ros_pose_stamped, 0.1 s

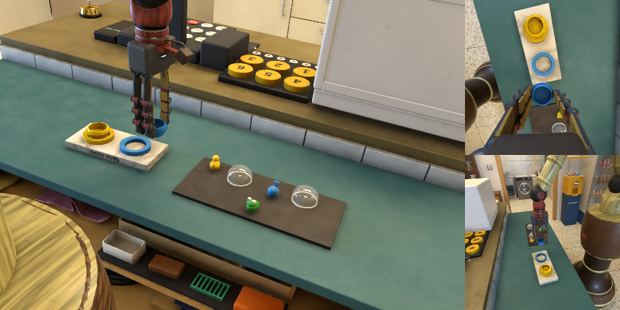R 569 91 116, 0 -1 -100, 99 -10 0, 52. Camera -111 -365 568, 78 31 -55, 42 -91 8
pose: {position: {x: 0.5694, y: 0.0910, z: 0.1156}, orientation: {x: 0.743, y: 0.669, z: -0.004, w: 0.006}}
gripper: {position: 0.0517}

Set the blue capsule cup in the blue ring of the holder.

pose: {position: {x: 0.5800, y: 0.1319, z: 0.1126}, orientation: {x: 0.743, y: 0.669, z: 0.000, w: 0.002}}
gripper: {position: 0.0485}
